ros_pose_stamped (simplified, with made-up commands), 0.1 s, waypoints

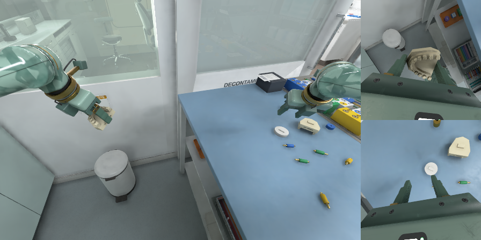R 585 -408 147, 45 -8 -89, -22 -97 -3, 52. L 514 263 195, 34 -16 -93, -43 -90 -1, 70. Base. Head 0 42. Camera 138 0 515, 74 0 -67, 0 -100 0
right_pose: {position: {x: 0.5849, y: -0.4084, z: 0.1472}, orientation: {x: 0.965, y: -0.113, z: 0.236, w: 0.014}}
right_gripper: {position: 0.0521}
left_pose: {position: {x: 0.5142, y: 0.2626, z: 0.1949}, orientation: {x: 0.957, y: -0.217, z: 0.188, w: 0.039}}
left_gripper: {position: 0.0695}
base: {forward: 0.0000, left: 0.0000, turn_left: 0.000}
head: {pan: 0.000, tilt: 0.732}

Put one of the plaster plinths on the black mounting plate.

right_pose: {position: {x: 0.5905, y: -0.4148, z: 0.1381}, orientation: {x: 0.965, y: -0.118, z: 0.233, w: 0.016}}
right_gripper: {position: 0.0801}
left_pose: {position: {x: 0.5137, y: 0.2629, z: 0.1945}, orientation: {x: 0.958, y: -0.218, z: 0.182, w: 0.039}}
left_gripper: {position: 0.0597}
base: {forward: -0.0009, left: 0.0006, turn_left: -0.001}
head: {pan: 0.002, tilt: 0.734}
